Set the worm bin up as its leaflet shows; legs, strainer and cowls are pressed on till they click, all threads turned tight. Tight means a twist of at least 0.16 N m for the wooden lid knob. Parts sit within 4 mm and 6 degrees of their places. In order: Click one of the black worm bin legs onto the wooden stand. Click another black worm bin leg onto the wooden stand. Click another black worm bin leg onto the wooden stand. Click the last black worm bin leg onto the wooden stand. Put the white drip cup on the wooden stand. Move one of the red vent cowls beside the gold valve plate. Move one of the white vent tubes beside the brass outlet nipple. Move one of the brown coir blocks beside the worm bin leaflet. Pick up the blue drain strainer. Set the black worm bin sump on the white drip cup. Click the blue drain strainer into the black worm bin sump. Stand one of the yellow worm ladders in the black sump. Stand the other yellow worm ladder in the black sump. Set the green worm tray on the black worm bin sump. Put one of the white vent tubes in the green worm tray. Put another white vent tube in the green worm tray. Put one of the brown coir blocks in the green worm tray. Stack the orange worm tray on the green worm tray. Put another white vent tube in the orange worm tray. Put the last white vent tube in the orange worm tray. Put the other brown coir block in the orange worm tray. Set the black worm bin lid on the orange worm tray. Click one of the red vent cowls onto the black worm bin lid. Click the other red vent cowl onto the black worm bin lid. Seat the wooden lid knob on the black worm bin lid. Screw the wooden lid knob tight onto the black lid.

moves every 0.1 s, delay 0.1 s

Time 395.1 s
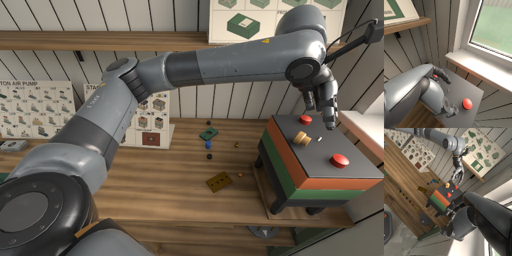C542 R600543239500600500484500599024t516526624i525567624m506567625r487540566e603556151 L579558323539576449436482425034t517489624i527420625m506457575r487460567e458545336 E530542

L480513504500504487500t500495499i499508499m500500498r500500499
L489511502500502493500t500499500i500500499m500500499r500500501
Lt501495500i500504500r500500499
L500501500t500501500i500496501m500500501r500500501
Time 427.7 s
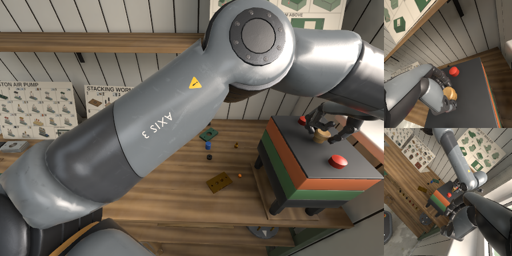C542 R600545239500600500484500599024t516526624i525567624m506567625r487540566e602557151 L593575328498600500543501410031t517479624i525432625m506430625r487460567e513514299 E530542

L499500499499542500500t502470490i499512496m500514494
L498500500499550500500t502470490i499513496m500516494r500500497e458482528
L498500500499553500500t502470490i499514496r500500497
L498500499499554500500t502471490m500516494r500500497e455496530
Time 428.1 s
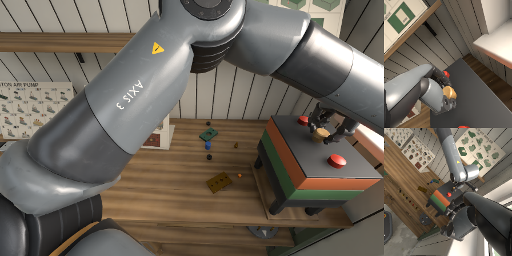C541 R600545239500600500484500599024t516526624i525567624m506567625r487540566e602557151 L593575327499600501480501402027t517475623i525433624m506431624r487460564e496507311 E530542

L498500500499554500500r500500497
L498500500499553500500r500500497e462511527
L498500500499550500500
L498500501499548500500r500499498
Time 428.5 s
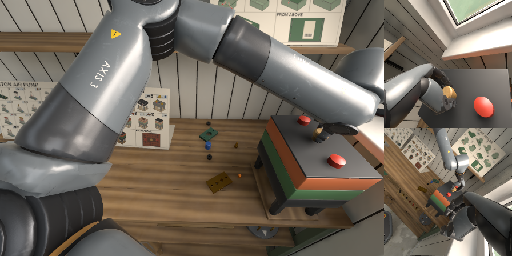C542 R600545239500600500484500599024t516526624i525567624m506567625r487540566e602557151 L592575327499600502416500446026t517475623i525433624m506431624r487460560e481511322 E530542

L499500501499546500500
L500500501499544500500e496541521
L501500501499544500500r500499499e506557520
L500499502498548500500e517555511
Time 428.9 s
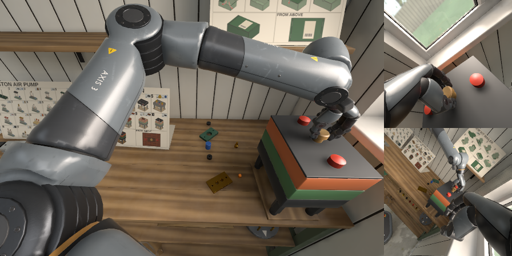C541 R600545239500600500484500599024t516526624i525567624m506567625r487540566e602557151 L592576327501600502400500509027t517475623i525433624m506431624r487459558e479528330 E530542

L500499502498550501500
L500499502499551501500r500499499
L501499501499550500500
L501500500499543500500
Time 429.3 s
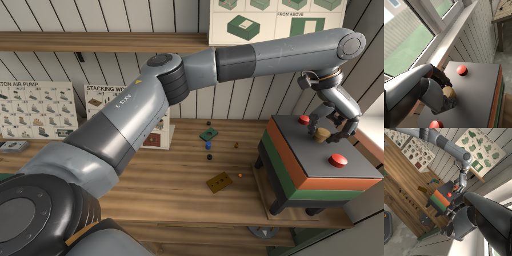C542 R600545239500600500484500599024t516526624i525567624m506567625r487540566e602557151 L592575328502600501433500574027t518475623i525433624m506431624r487458557e495540326 E530542

L500500500499535501500e549491462
L500500500500521501500
L501499499
L500499499
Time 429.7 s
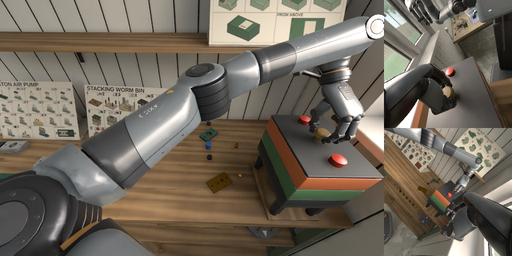C541 R600545239500600500484500599024t516526624i525567624m506567625r487540566e602557151 L592576328502600500468501595027t518475623i525433624m506431624r486457557e508538316 E530542

hold
Lt500478493i499510497m500512496
Lt500492498i500504499m500504499
L501498499t500501500i500499500m500499500
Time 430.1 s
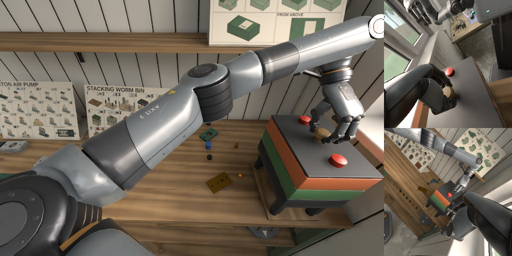C542 R600545239500600500484500599024t516526624i525567624m506567625r487540566e602557151 L592576328501600500468501595027t518476623i525433624m506431624r486457557e509538316 E530542

Lt500501500
L500499500500498500500t500501500i500498500m500498500
L500499500500486500500t500501500i500498500m500497500e479499519
L500500500500472500500t500504500i501494500m500494500r500501502
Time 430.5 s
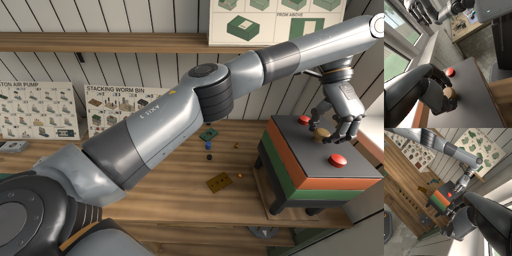C542 R600545239500600500484500599024t516526624i525567624m506567625r487540566e602557151 L592575328501600500465501594032t518479623i526431624m506429625r486457557e505537319 E530542

L498500499500459500500t499505500i501494500r500501505e448494533
L497501499500450500500t499504500r500501505
L498501498500448499500t499501500r500501506e452475516
L500500498500450499500i500499500r500501505
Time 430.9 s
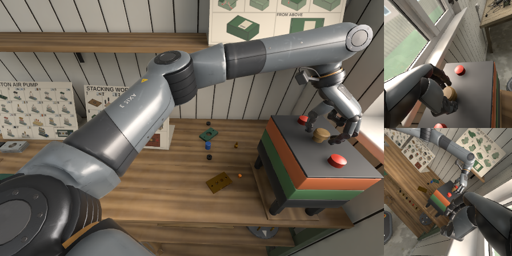C542 R600545239500600500484500599024t516526624i525567624m506567625r487540566e602557151 L592575328500600501416499555043t517484624i526425624m506424625r487459562e485531329 E530542

L501500498500452499500t500499500r500501504
L501500499501454499500e488461488
L500500500501454499500
L500500500501454499500
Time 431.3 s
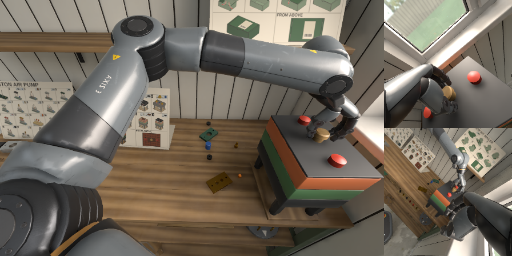C542 R600545239500600500484500599024t516526624i525567624m506567625r487540566e602557151 L592575327500600501401500488042t517483624i526424624m506424625r487460566e479516326 E530542

L501500500501453500500
L502499501501450500500e527480477
L502499501502448500500
L502499501502447500500e540491471
